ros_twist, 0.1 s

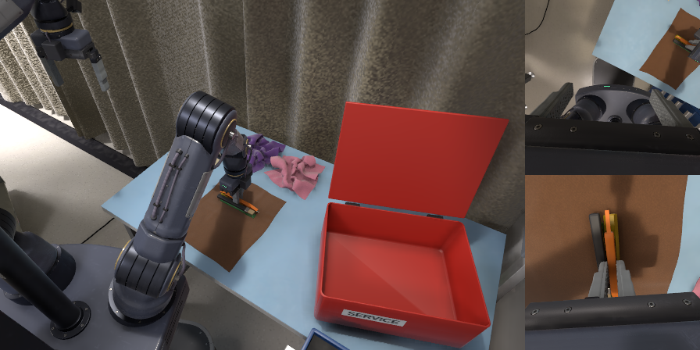R 431 -300 35, 0 0 -100, 93 -37 0, 11. L 374 49 450, 0 0 -100, 0 -100 0, 110. Base. Camera -248 -506 868, 69 13 -72, 18 -98 0

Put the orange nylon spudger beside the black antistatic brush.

right_twist: {linear: {x: 0.000, y: 0.000, z: 0.000}, angular: {x: 0.00, y: 0.00, z: 0.00}}
right_gripper: {position: 0.026}
left_twist: {linear: {x: 0.000, y: 0.000, z: 0.000}, angular: {x: 0.00, y: 0.00, z: 0.00}}
left_gripper: {position: 0.110}
cmd_vel: {linear: {x: 0.000, y: 0.000}, angular: {z: 0.00}}
